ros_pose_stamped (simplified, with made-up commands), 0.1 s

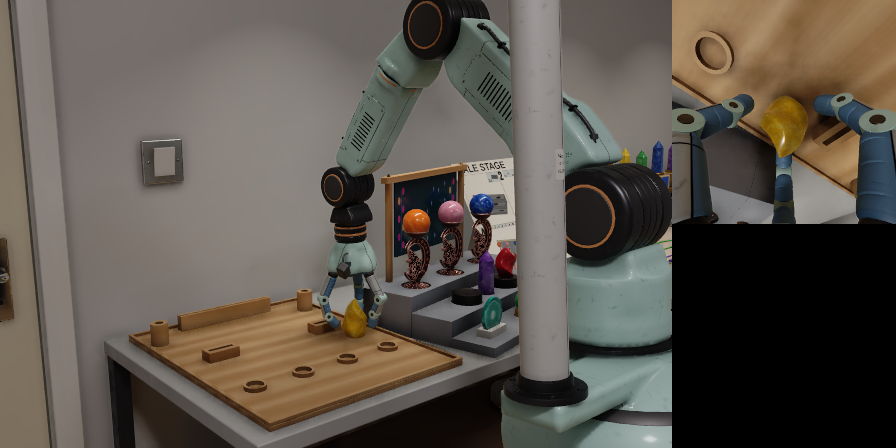R 499 15 46, -1 -4 -100, 98 20 -2, 64, tips 0 -40 147, 34 20 146, -35 20 147. Base. Camera -535 857 469, 78 -60 -18, -62 -79 -2
pose: {position: {x: 0.4986, y: 0.0147, z: 0.0460}, orientation: {x: 0.633, y: 0.774, z: -0.020, w: 0.010}}
gripper: {position: 0.0639}
thumb: {thumb_x: 0.0000, thumb_y: -0.0401, thumb_z: 0.1465}
index: {index_x: 0.0341, index_y: 0.0199, index_z: 0.1464}
middle: {middle_x: -0.0348, middle_y: 0.0201, middle_z: 0.1466}
base: {forward: 0.0000, left: 0.0000, turn_left: 0.000}

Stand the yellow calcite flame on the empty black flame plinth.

pose: {position: {x: 0.4986, y: 0.0147, z: 0.0430}, orientation: {x: 0.633, y: 0.774, z: -0.019, w: 0.011}}
gripper: {position: 0.0640}
thumb: {thumb_x: 0.0000, thumb_y: -0.0402, thumb_z: 0.1465}
index: {index_x: 0.0342, index_y: 0.0201, index_z: 0.1463}
middle: {middle_x: -0.0351, middle_y: 0.0201, middle_z: 0.1466}
base: {forward: 0.0000, left: 0.0001, turn_left: 0.000}
